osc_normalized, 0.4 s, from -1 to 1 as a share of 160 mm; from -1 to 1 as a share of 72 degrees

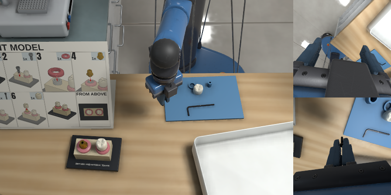R 341 -476 125, 0 1 -100, 7 100 1, 9. L 638 -2 267, 0 0 -100, 0 -100 0, 94. Base. Camera 758 -809 1039, -42 28 -86, 56 83 -1

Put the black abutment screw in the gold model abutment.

[-0.019, -0.571, 0.106, -0.003, -0.005, 0.500, 1.00, 0.000, 0.000, 0.000, 0.000, 0.000, 0.000, -1.00, 0.000, 0.000, 0.000]
